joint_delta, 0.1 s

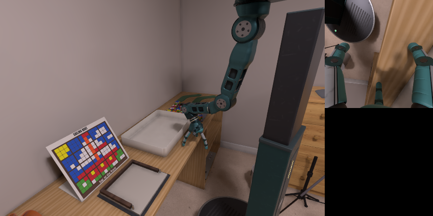R joints -3 6 69 1 -114 2, 333 16 803, 3 0 -100, 100 3 3, 148, tips 0 -84 153, 73 42 153, -73 42 153. Torso joints 835. Base. Camera -245 767 1443, 71 -59 -38, -66 -75 -7

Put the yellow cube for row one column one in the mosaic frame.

R526463605426513383484t500512500i490494500m510494500
